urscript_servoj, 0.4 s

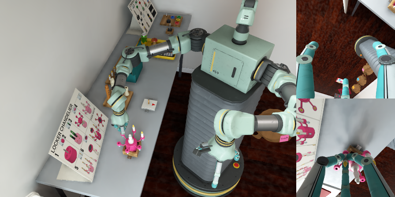R joints 79 40 -91 77 -125 95 69, 573 -280 122, 1 0 -100, -51 86 0, 8, tips 0 -11 146, 9 5 147, -12 6 146. L joints 115 37 -102 78 -112 120 -91, 555 259 402, 0 0 -100, 0 -100 0, 142, tips 0 82 147, 71 -41 147, -71 -41 147. Torso joints 424. Base. Camera 1043 420 1236, -48 -50 -72, -70 71 -2
servoj([1.3803, 0.6944, -1.5932, 1.3503, -2.1888, 1.6641, 1.2031]) # right
rq_move(241) # right
set_thumb([0.000, -0.011, 0.146]) # right
set_index([0.009, 0.005, 0.147]) # right
set_middle([-0.012, 0.006, 0.146]) # right
servoj([2.0115, 0.6492, -1.7796, 1.3664, -1.9627, 2.1026, -1.5868]) # left
rq_move(0) # left
set_thumb([0.000, 0.082, 0.147]) # left
set_index([0.071, -0.041, 0.147]) # left
set_middle([-0.071, -0.041, 0.147]) # left
set_torso([0.424])
set_base([0.000, 0.000, 0.0000])

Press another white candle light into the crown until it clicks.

servoj([1.3666, 0.6896, -1.5948, 1.3420, -2.1910, 1.6535, 1.2045]) # right
rq_move(255) # right
set_thumb([0.000, -0.004, 0.143]) # right
set_index([0.000, 0.001, 0.142]) # right
set_middle([-0.003, 0.000, 0.141]) # right
servoj([2.0113, 0.6472, -1.7803, 1.3632, -1.9626, 2.1030, -1.5886]) # left
set_base([0.000, 0.000, 0.0002])
